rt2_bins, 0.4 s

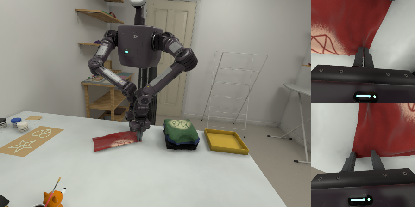R 287 142 18, 6 8 -99, 84 -54 0, 37. L 366 229 14, -5 -7 -100, -84 54 0, 3. Base. Camera 1079 661 548, -85 -40 -34, -45 89 7

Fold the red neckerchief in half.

0 127 127 123 128 128 128 169 128 128 128 128 128 128 243 128 128 128
